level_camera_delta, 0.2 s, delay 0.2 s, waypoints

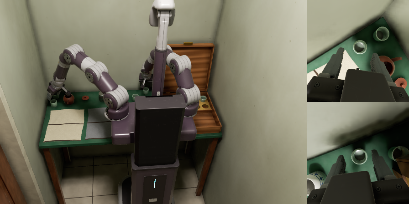R 21 1263 1625, 2 91 42, 100 0 -5, 61. L -581 1236 1428, -39 89 25, 57 1 82, 63. Base. Camera 1350, 4 66 75, 100 -6 0

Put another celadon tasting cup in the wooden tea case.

R500515500500500500500 L500500500
